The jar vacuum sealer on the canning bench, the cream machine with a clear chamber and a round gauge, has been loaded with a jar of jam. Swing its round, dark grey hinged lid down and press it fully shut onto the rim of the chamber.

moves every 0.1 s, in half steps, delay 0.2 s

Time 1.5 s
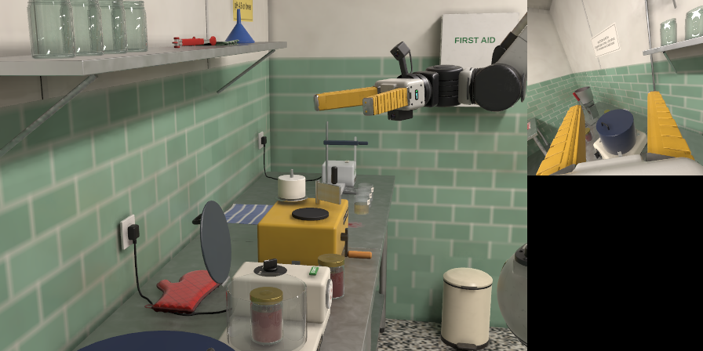C512 R532529534416507446446503584111e653454536

hold
R500504500
R500514500e500514500
R500526500e503528498
R500538500e502540499
R500548500e490542506
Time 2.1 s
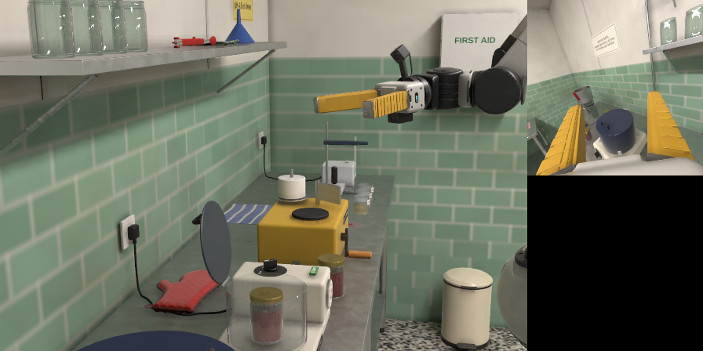C512 R532532534416507446446503584111e653457536

R500554500e486542508
R498548501e493542504
R500544500e498542501
R502544499e500542500
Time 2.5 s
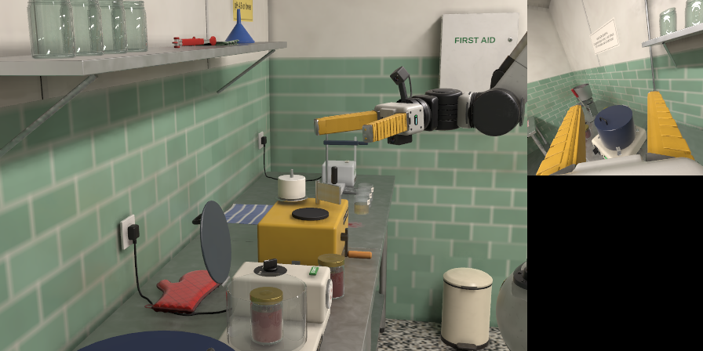C512 R532543534416507446446503584111e651466537

R500540500e505542497
R498540501e507542496
R500540500e505542497
R502540499e500540500
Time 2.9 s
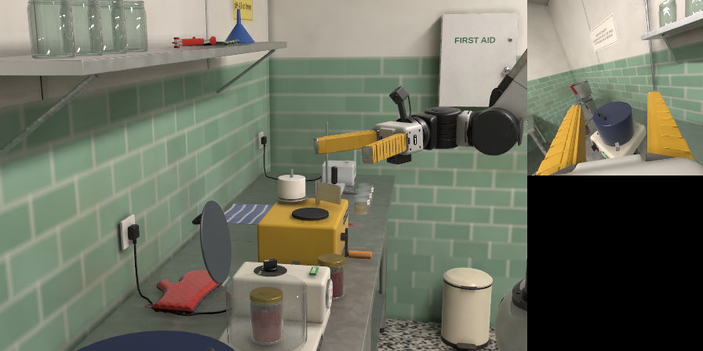C512 R532552534416507446446503584111e651475537

R500542500e502542499
R498542501e502542499
R500542500e503542498
R502538499e507542496
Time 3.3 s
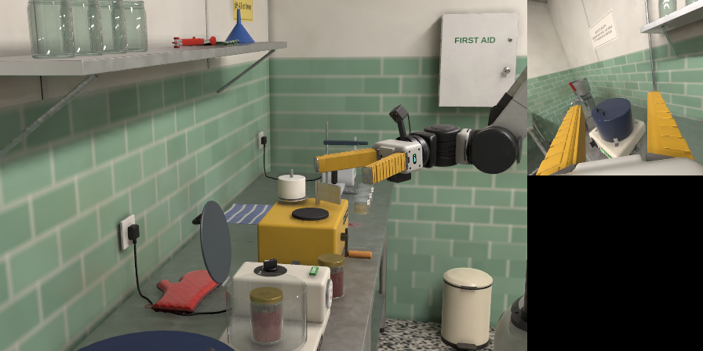C512 R532561534416507446446503584111e650483537

R500530500e522544490
R500516500e520530491
hold
hold
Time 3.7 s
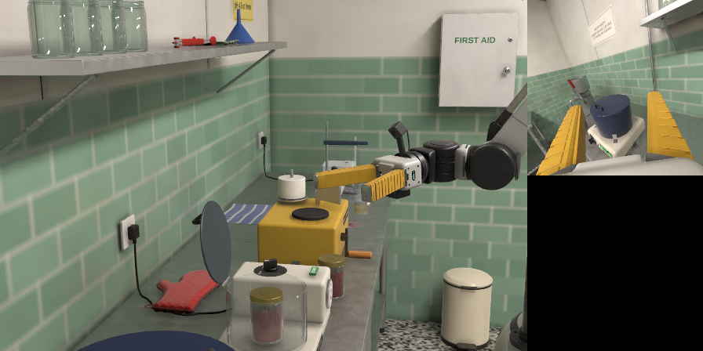C512 R532567534416507446446503584111e654492536

hold
hold
hold
R487506514505504493500
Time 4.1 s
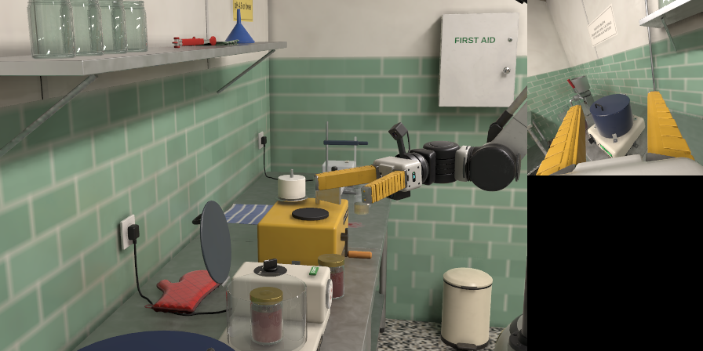C512 R532567534416507446446503584111e653492536

R472510532511508482500
R458514551515514473500
R450516562518518467500
R442518572519520464500
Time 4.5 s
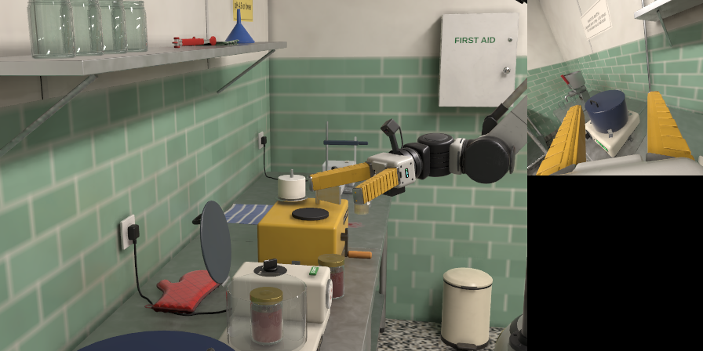C512 R527569540415520451451503587111e656492534

R437518579517522465500
R432520584516522468500
R431520585513522470500
R429520586510524476500
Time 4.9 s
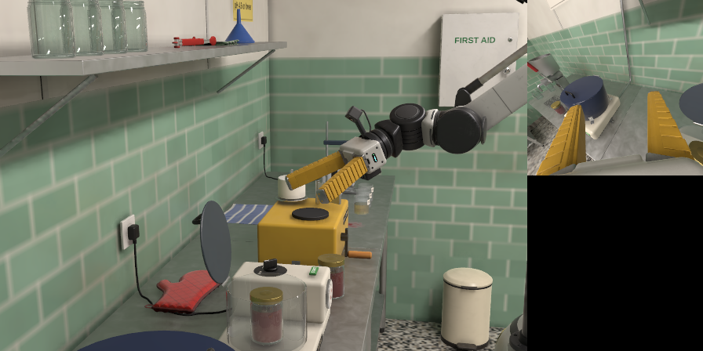C512 R514573556418546467464503593111e652491537

R428520588507526480500
R430520587506524485500
R429518586505524488500
R428520588505524488500
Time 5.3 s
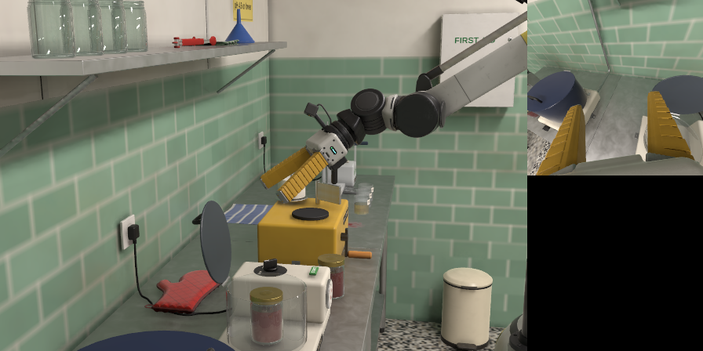C512 R499577574422559482480502598111e638492543

R431520585503524489500
R430520587503524489500
R429518586503524489500
R431518585503524489500
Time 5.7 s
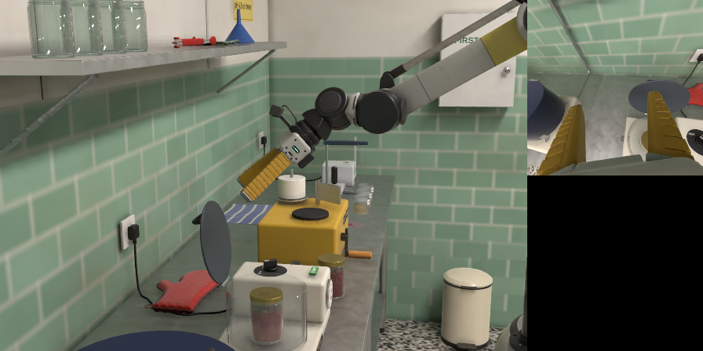C512 R486580590425565494494502600111e626494549

R431520585500524488500
R429520586500524488500
R431520582500522488500
R444516568501518490500
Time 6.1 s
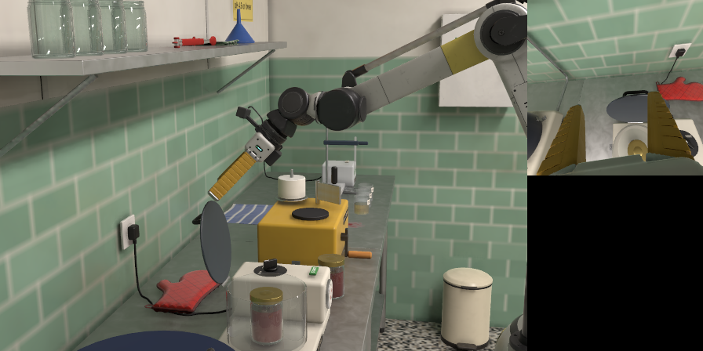C512 R469585611432573508512501599111e606502559

R460512548501514493500
R480506525
R491502509502504499500
hold
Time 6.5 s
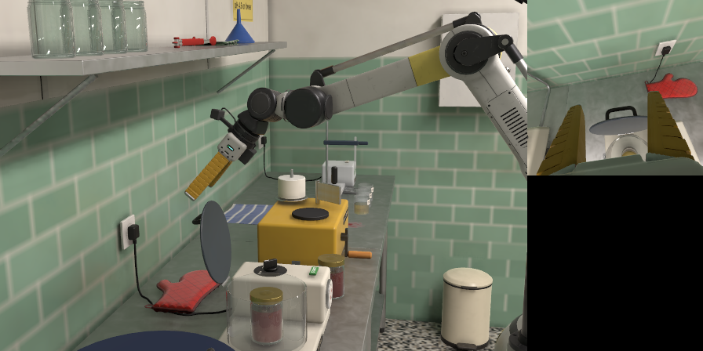C512 R460587621437577514522501598111e596510565

hold
hold
hold
R502508499496500489500
R503518498494500476500
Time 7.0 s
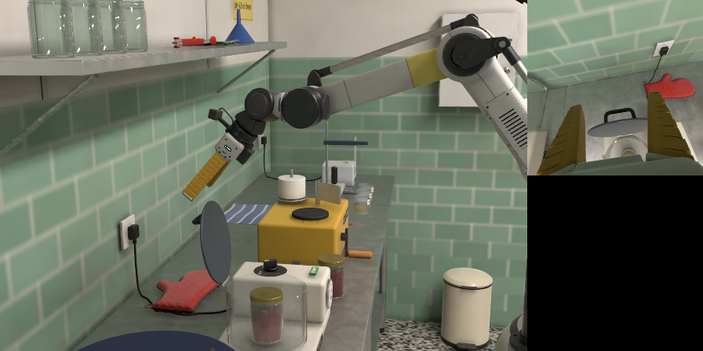C512 R460587622438577515523500597111e596510564

R504530500491500464500
R506536499490500457500
R506542499489500456500
R504546500490500457500
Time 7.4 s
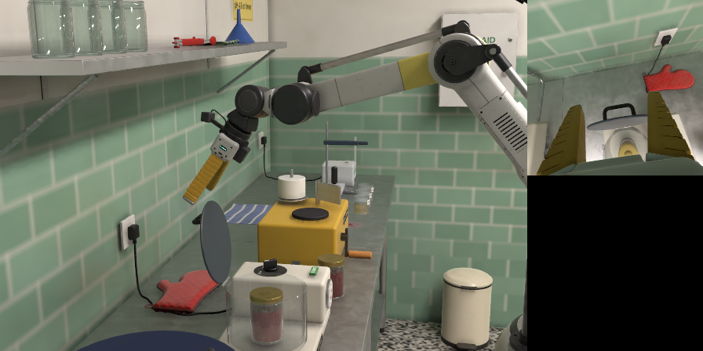C512 R461591621453588511522500597111e588517567

R503550501490500462500
R500550500493500467500
R500540500496500481500
R500528500499500494460
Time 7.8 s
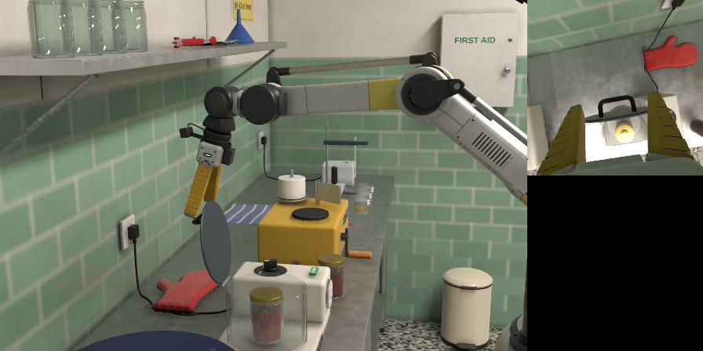C512 R462601621481598504523501597111e574536573

R502512499500500500460
R500502500500500500460
hold
R498500501500500500460
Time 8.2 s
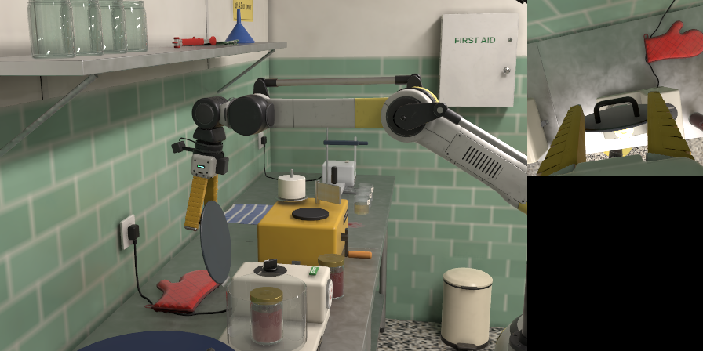C512 R462606621486599503523500597111e572539573

R500500500500500500471
hold
hold
hold
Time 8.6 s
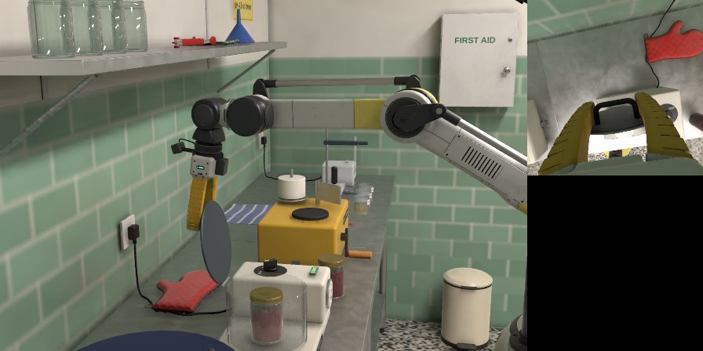C512 R461606622486599503523500597075e572539573

hold
hold
hold
hold
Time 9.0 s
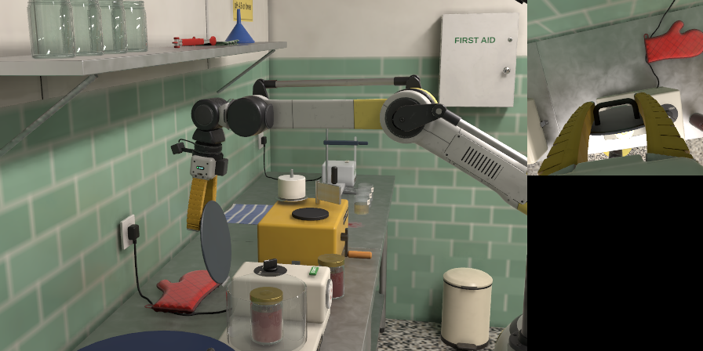C512 R461607622486599503523500597074e572539573

R515492494500500504500
R534488490503502510500
R556486485504502516500
R572488481504500519500
R582496479505500520500
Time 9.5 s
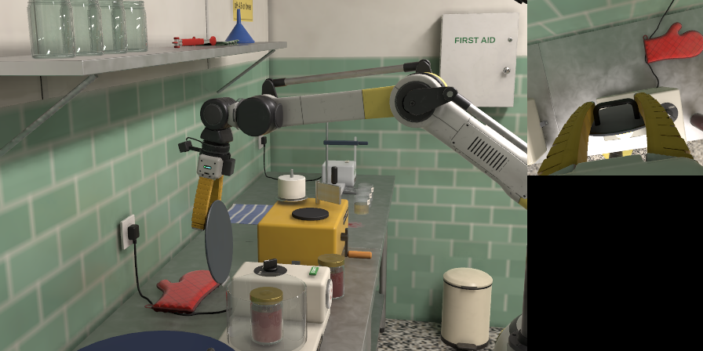C512 R467605620479598505523500597073e580525570

R589504478506502522500
R590516477506502522500
R586526477506500522500
R582536479506500522500
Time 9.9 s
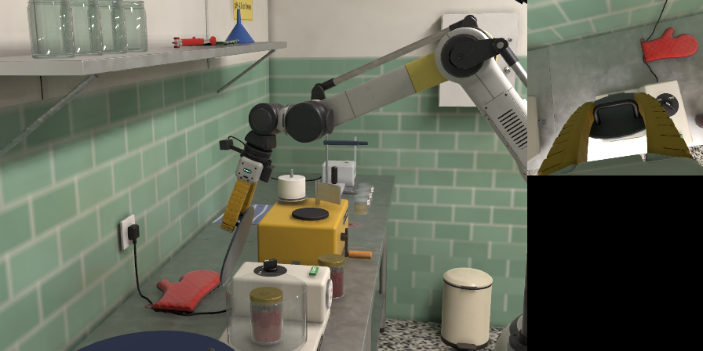C512 R485607616462592509523500597074e600507563

R576544480506500522500
R566552483505500520500
R560558485505500520500
R549556486504500519500
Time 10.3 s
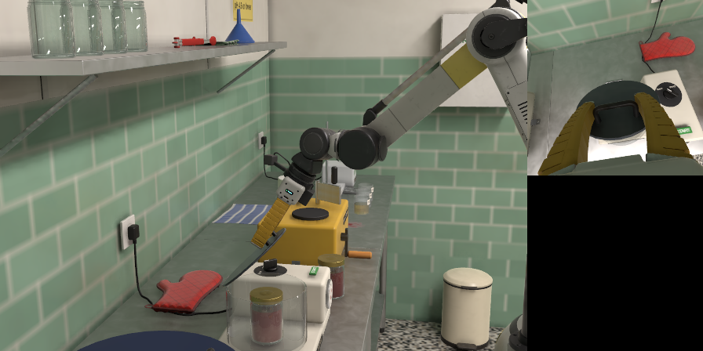C512 R500617612446583513523500597074e610501561

R542556488504502516500
R534552490502502512500
R527548492501500511500
R521538493500500509500
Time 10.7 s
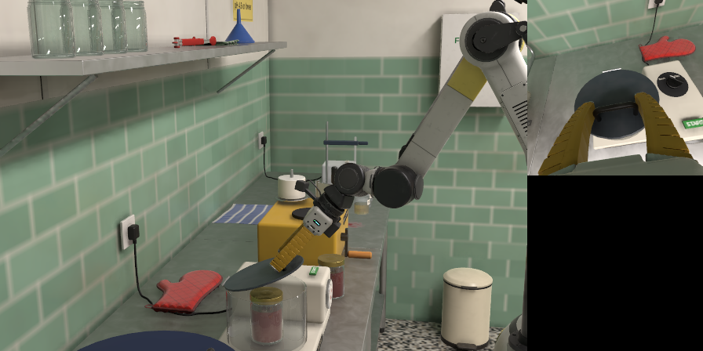C512 R508629610434573516523500597075e605505566

R518530495501500506500
R515524494
R513520495
R511514496
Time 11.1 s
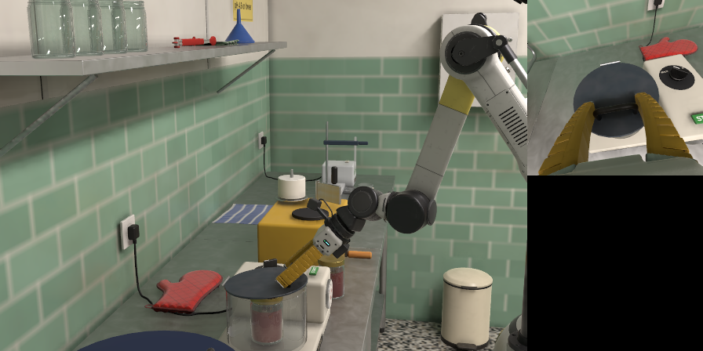C512 R510637610429568516523500597075e599510571

R510510497
R510506497
hold
hold
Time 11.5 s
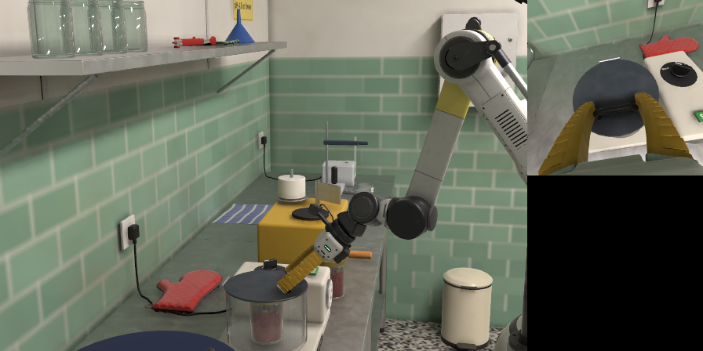C512 R510639610429569516523500597075e598511572

R510506497499500498532
hold
hold
hold
R502502499
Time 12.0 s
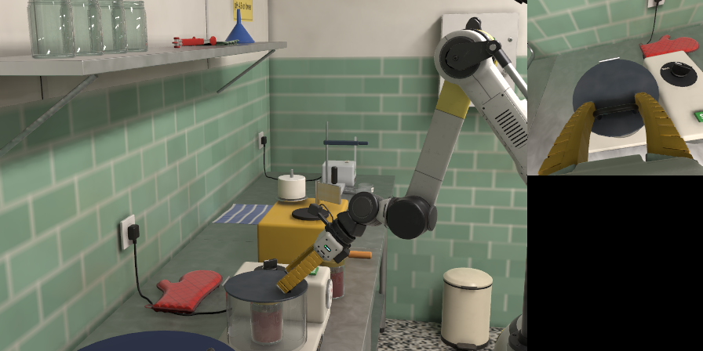C512 R511639609430569516522500597090e598511572

hold
R503492501
R512476498
R527454494
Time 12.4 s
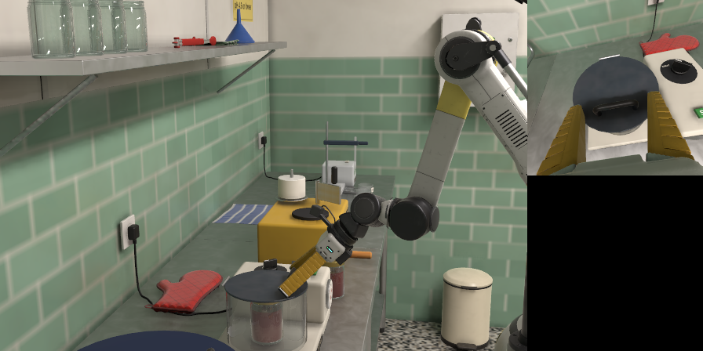C512 R512639609430570516523500597111e598511571

R538430490
R549418489
R550412488
R543422490
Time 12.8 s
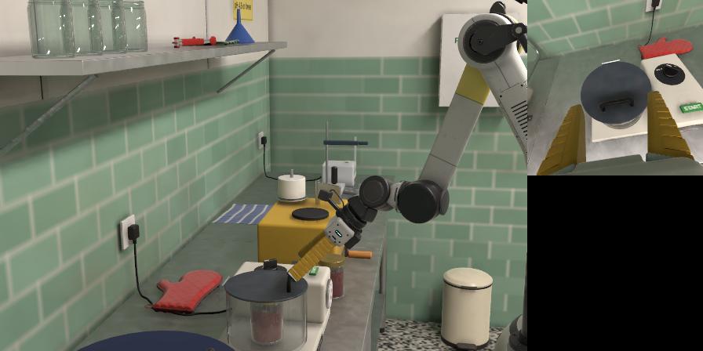C512 R519626608430570516523500597111e612501563

R532442491
R519464496
hold
R500498500
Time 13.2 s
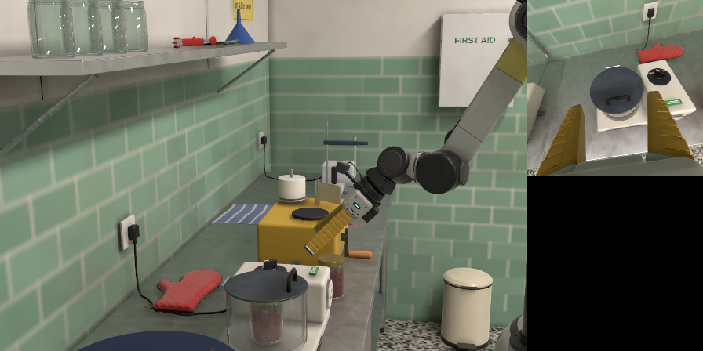C512 R527613606430570516523500597111e628494553

R498500501
hold
hold
hold
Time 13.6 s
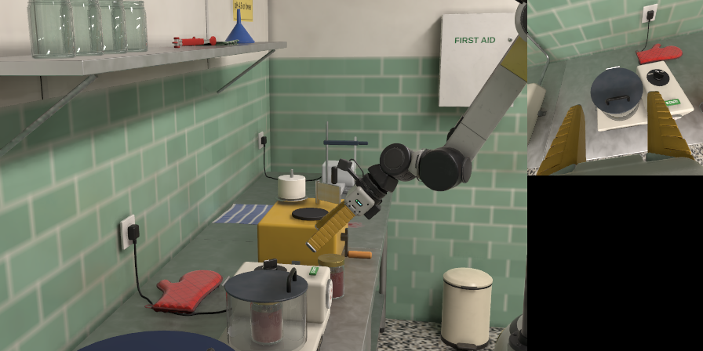C512 R527612606430570516523500597111e628494553

hold
hold
hold
hold
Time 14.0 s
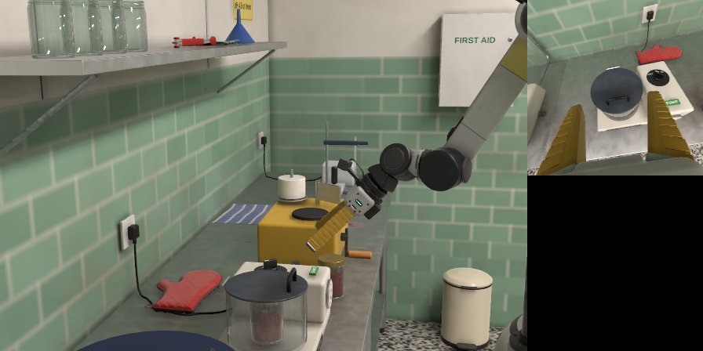C512 R527613606430570516523500597111e628494553

hold
hold
hold
hold
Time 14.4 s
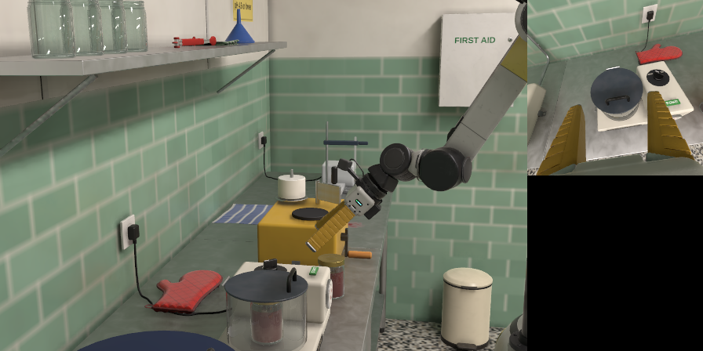C512 R527613606430570516523500597111e628494553

hold
hold
hold
hold
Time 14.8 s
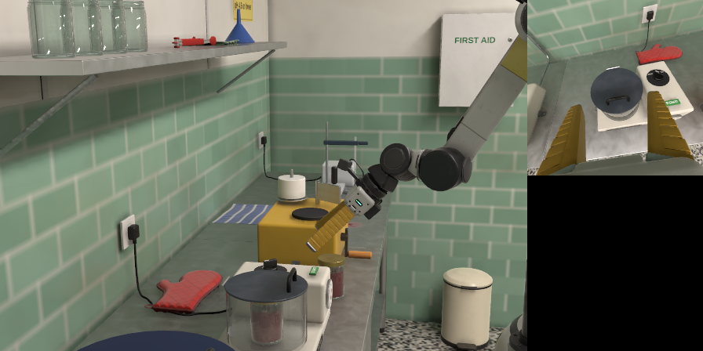C512 R527613606430570516523500597111e628494553

done
